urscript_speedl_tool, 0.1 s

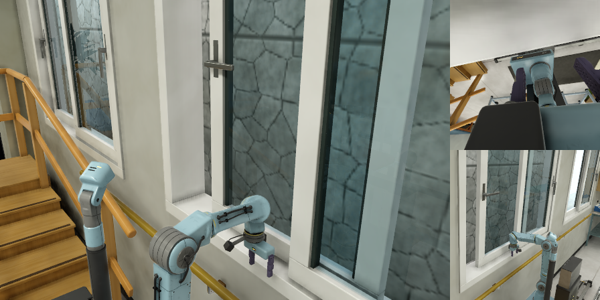R 93 756 1071, 0 100 0, 62 0 -78, 72. Base. Camera 1745, 0 32 95, 100 0 0

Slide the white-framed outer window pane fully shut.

speedl(in_tool([0.000, 0.000, -0.038, 0.00, 0.00, 0.00]), a=5)
rq_move(0)
set_base([0.000, 0.000, 0.00])
